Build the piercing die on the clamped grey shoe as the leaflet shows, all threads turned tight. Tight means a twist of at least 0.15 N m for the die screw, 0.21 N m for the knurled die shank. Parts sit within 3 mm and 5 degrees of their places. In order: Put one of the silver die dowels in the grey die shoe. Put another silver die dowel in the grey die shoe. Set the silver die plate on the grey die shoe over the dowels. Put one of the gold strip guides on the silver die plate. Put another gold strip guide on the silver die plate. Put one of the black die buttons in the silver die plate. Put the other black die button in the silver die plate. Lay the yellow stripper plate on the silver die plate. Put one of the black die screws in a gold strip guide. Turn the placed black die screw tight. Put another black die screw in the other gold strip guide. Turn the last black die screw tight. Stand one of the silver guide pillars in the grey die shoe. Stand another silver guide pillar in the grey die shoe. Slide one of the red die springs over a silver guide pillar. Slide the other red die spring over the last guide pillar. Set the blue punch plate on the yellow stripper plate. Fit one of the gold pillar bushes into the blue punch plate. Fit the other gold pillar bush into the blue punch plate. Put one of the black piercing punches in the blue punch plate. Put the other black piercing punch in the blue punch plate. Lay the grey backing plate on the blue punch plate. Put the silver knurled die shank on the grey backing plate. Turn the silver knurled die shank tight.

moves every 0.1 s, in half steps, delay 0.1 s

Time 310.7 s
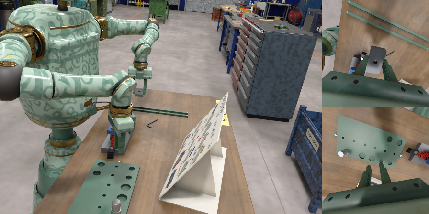C525 R479630439500600500458500591023e415565406 L485632563500600500600500503040e499562633

L468472398500508500500
L468474398499506502500
L468476398497508500500
L467480397497508500500
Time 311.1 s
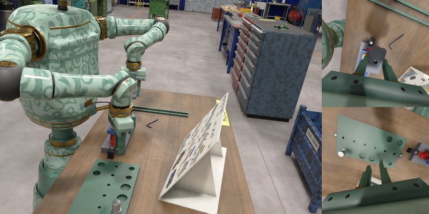C525 R479630438501600500458500591023e415565406 L478626542500600500600500497040e508556606

L467488397497510500500
L467500397499510502500
L470524405
L476546420
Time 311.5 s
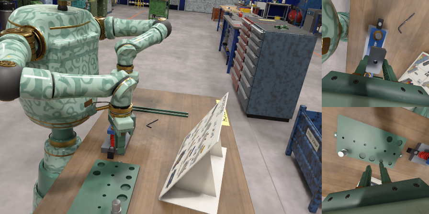C525 R479630438501600500458500591023e415565406 L471627520500600501600500491040e508556580

L487556452
L495550481e496550482
L499530494e500536500
L502510501e500512503
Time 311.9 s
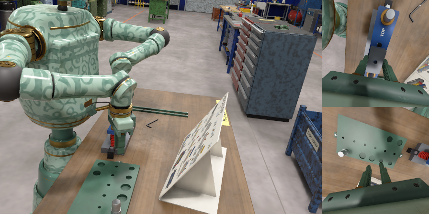C525 R479630439501600500458500591023e415565406 L469638513500600500600500491040e507565573

L502500501
hold
hold
hold
hold
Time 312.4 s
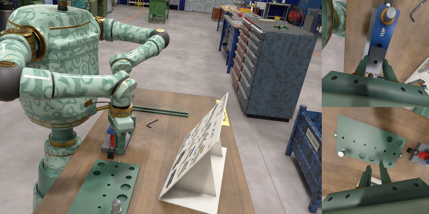C525 R479630439501600500458500591023e414565406 L470638513500600500600500491040e507565573

L503498512498502499500
L504500524498504499500
L506504525
L504510518
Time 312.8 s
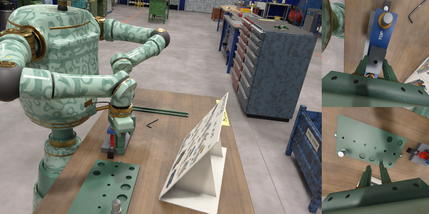C525 R479630439501600500458500591023e414565406 L470638517500600499599500489040e507566577

hold
L499500502
hold
hold
hold
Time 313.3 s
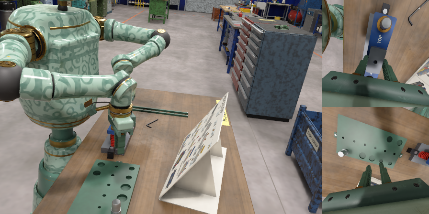C525 R479630439501600500458500591023e414565406 L471640518500600499599500489040e508566578

L499500502
hold
L500504500
L500508500
L499510502
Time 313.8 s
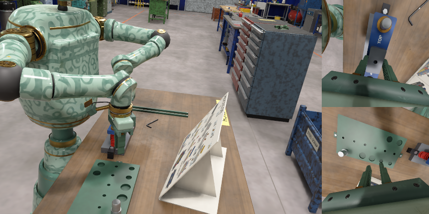C525 R479630439501600500458500591023e415565406 L471641518500600499599500489040e508567578

L499508502
L500498500
hold
hold
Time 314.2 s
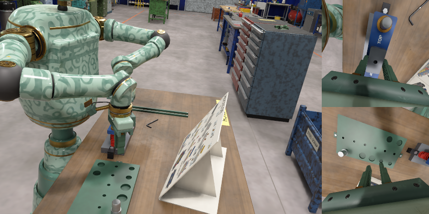C525 R479630439501600500458500591023e415565406 L471641518500600499599500489040e508567578

L499498502
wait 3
L499496502
L499494502
L499494502
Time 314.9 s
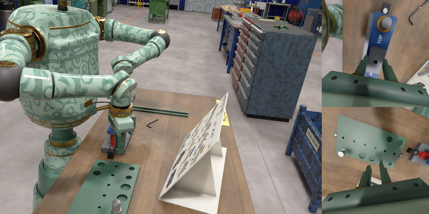C525 R479630438501600500458500591023e415565406 L471641518500600499599500489040e508567578

L498496503
hold
L497502500
L497506500
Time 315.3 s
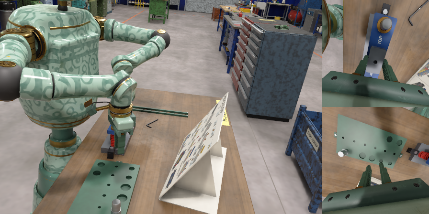C525 R479630439501600500458500591023e414565406 L471640518500600499599500489040e508567578

L499508502
L499512502
L500498500
hold
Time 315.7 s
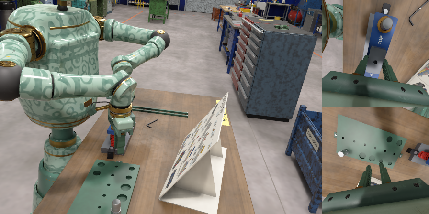C525 R479630439501600500458500591023e414565406 L470641518501600499599499489040e508567578

L500498500
hold
hold
L499498502
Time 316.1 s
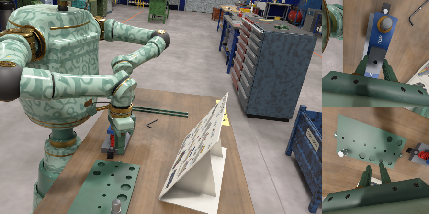C525 R479630439501600500458500591023e415565406 L470641518500600499599500489040e508567578

hold
L499496502
L499494502
L500494497
L499496494
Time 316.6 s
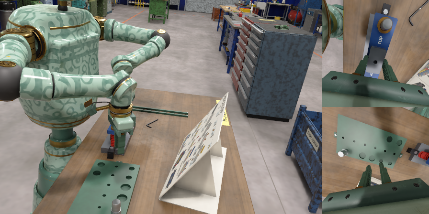C525 R479630439501600500458500591023e415565406 L470640518500600499599500489040e508567578

L498500496
L498502499
L500506500
L500508500
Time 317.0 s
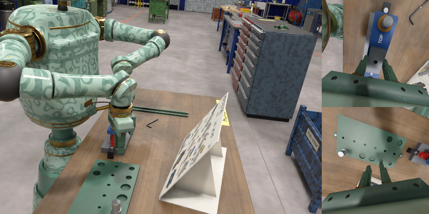C525 R479630439501600500458500591023e415565406 L470641518500600499599500489040e507567577

L500512500
L500510500
L499510502
L499512502
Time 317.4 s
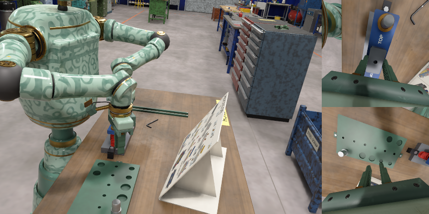C525 R479630439501600500458500591023e415565406 L470643518500600499599500489040e507569577

L500498500
hold
hold
hold
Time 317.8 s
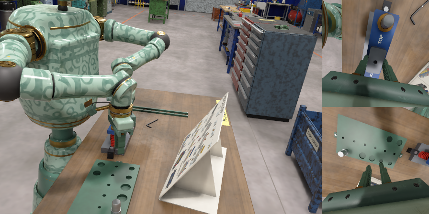C525 R479630439501600500458500591023e415565406 L470643518500600499599500489040e507569577

hold
hold
L499500502500500500510
L499500502500500500509
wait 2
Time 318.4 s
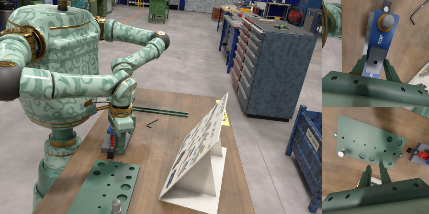C525 R479630438501600500458500591023e414565406 L470643518500600499599500489049e507569577

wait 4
R501504483500500500503 L498480499
R504510460500500500510 L500462503
R505518435 L515448520
R506522418500502500507 L530446539
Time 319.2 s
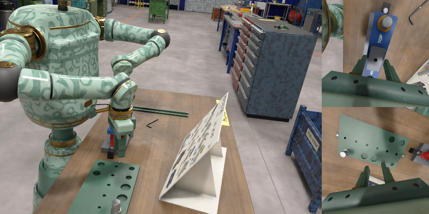C525 R480631434500600500458500591033e413566406 L470639518500600499599500489049e508565578

R507526411 L547460560
R508528409500502500507 L558478574
R508532412 L564492584
R508536419 L564498584
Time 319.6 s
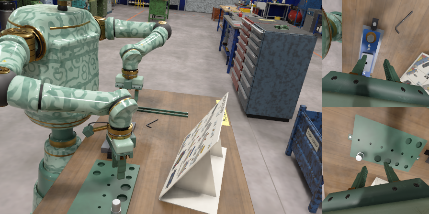C525 R482638414500600501459499591047e411570405 L482630532500600499599500489049e509559600

R505540445 L565500582
R502540471 L565500582
R500524490 L564500584
L564500584503500500500
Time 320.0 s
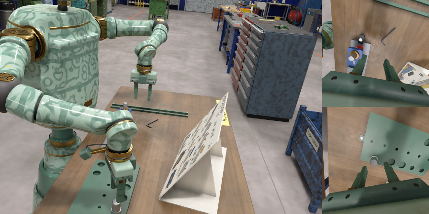C525 R483646403500600501459499591047e412573406 L494630547500600499599500489049e505560617

R499500502500502497500 L564500581
L562500577
R500500500500500500500 L549500564
R500498500 L535500546
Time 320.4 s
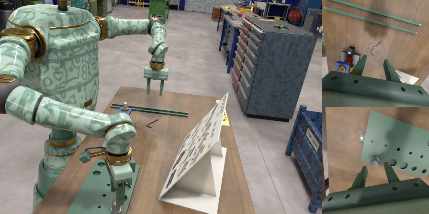C525 R483647403501600500460500592047e412574406 L509630566499600500599500489049e496561637

L520500523
L507500508
hold
hold
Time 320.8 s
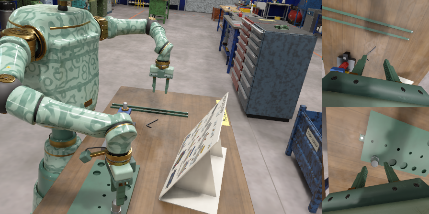C525 R483647403500600500459500591047e412573406 L512630571500600500599500489049e494562639

R497518498498500499500
R495536496
R497548498497502500500
R498548499
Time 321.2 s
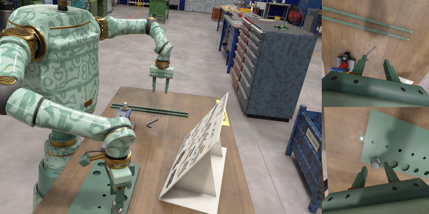C525 R482652403501600499460501591047e413576407 L512630571500600500599500489049e494562639

R500546500
R500540500
R500524500
hold
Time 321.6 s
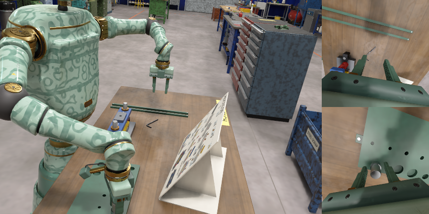C525 R482661403500600499460501592047e415580408 L512630571500600500599500489049e494562639

hold
R497498500500500500460
R497500500500500500460
R500500500500500500470
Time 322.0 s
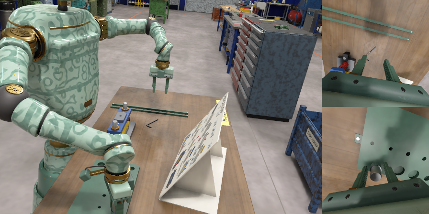C525 R482661403501600499460501592029e414580408 L512630571500600500599500489049e494562639

hold
hold
hold
R500478503
R498456512e492474491
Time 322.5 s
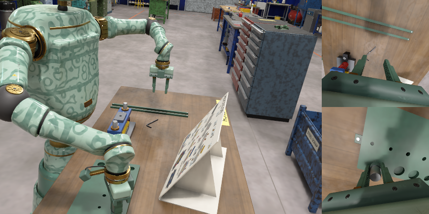C525 R482660403500600499460501592029e414580408 L512631570500600500599500489049e494562639

R496444540e486466489
R492446575 L499498502
R490452597
R489460604
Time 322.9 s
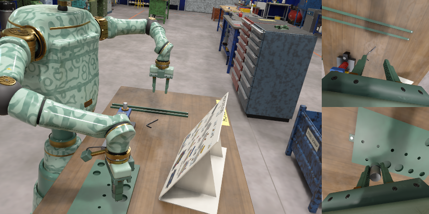C525 R481649416501600499460502592029e412574406 L512630570500600500599500489049e494562639

R490466607
R490466609
R489464611
R490464609
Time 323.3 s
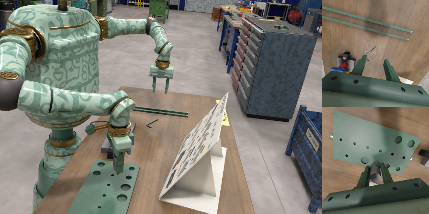C525 R479642439501600499460501592029e415571407 L512630570500600500599500489049e494562639

R490466609499498502500
R489466611
R490464609
R490464609
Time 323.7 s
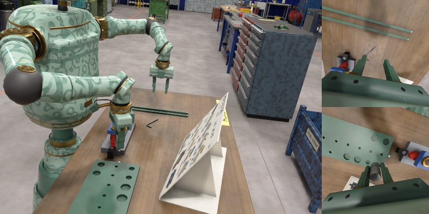C525 R476635462500600499460501592029e426567412 L512630570500600500599500489049e494562639

R490464609
R490466609
R489464611
R490464609
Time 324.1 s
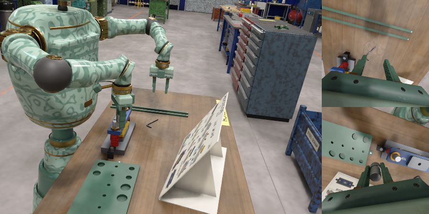C525 R474628485500600499460501592029e441561422 L512630570500600500599500489049e494562639

R487468610
R489476611
R490494609
R490514599
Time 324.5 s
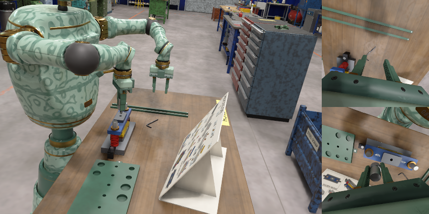C525 R471624509500600498460501592029e455555440 L512630571500600500599500489049e494562639

R493534566
R496544530
R498532509
hold
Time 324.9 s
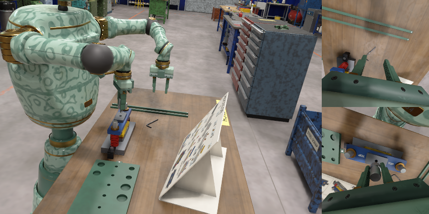C525 R470631518500600499460501592029e460560448 L512630570500600500599500489049e494562639

R500500500
hold
hold
hold
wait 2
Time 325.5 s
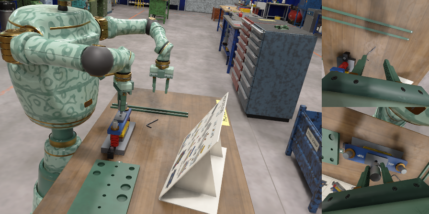C525 R471631518500600499460500592029e460560448 L512630571500600500599500489049e494562639

hold
R497500500
R496504502503498500500
R494508501e496522492
R496508502e498518493
R497510500e500510500
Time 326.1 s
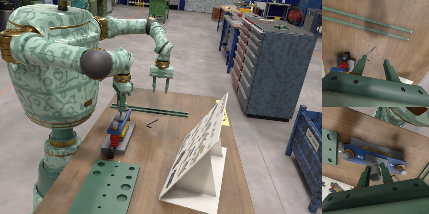C525 R470633518500600501459499591029e460562447 L512630571500600500599500489049e494562639

R500510500500498500500
R500508500
R498508499
R498508499
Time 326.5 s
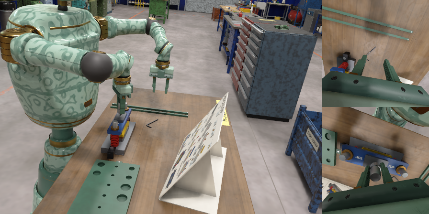C525 R470635518500600501458499591029e460565447 L512630571500600500599500489049e494562639

R500508500
R500508500
R500510500
R500510500
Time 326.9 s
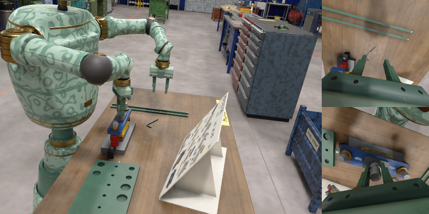C525 R470638518499600502458498591029e459567447 L512630571500600500599500489049e494562639

R497496500
R500494500
R500494500
hold
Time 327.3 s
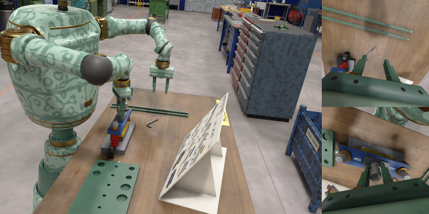C525 R470638518500600501458499591029e460566448 L512630571500600500599500489049e494562639

hold
hold
R500498500500542500500
R498500499500586500500
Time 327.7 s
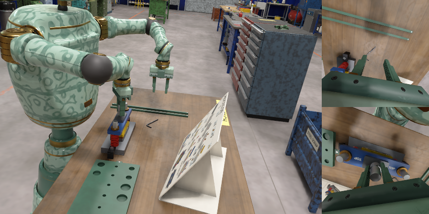C525 R470637518500600501469499595029e460565448 L512630571500600500599500489049e494562639

R500498500500602500500e502476504
R500498500500602500500
R500498500500602500500
R500498500500596500500
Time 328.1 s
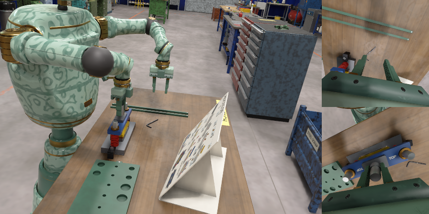C525 R470638518500600501543499590029e460559449 L512630571500600500599500489049e494562639

R500496500500560500500
R500496500500522500500
hold
hold
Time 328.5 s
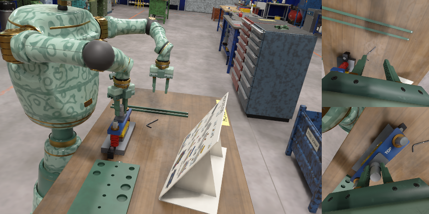C525 R470638518500600501566499575029e461557450 L512630571500600500599500489049e494562639

R500496500500498500510
R500496500498492499500
R498498499498456499500
R497500500500416500500e497530490
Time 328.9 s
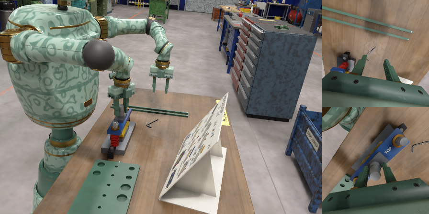C525 R470637518500600501555499584039e461557450 L512630571500600500599500489049e494561639

R498500499500396500500
R498500499500392500500
R500500500500392500500
R500500500499394502500
